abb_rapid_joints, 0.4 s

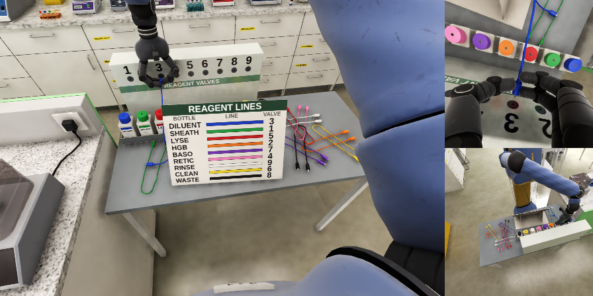R joints 116 6 -127 76 -63 34 65, 890 29 1033, -3 1 -100, -8 100 1, 5, tips 0 -16 158, 15 10 160, -15 11 160. Torso joints 696. Base. Camera 133 -22 1507, 62 -16 -77, -25 -97 0
MoveAbsJ [115.7,5.7,-126.9,76.1,-62.8,34.4,65.3], vmax, fine, tool0;
g_MoveTo 4.7;
Set_thumb [0.0,-16.5,158.4];
Set_index [15.2,10.1,159.7];
Set_middle [-15.2,11.4,159.9];
Set_torso [696.3];
Set_base [0.0,0.0,0.0];

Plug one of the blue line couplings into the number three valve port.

MoveAbsJ [115.7,5.8,-126.9,76.3,-62.8,34.2,65.3], vmax, fine, tool0;
g_MoveTo 0.0;
Set_thumb [0.0,-5.1,151.9];
Set_index [15.2,1.1,154.3];
Set_middle [-15.2,1.6,154.5];
Set_base [-0.1,0.2,0.0];
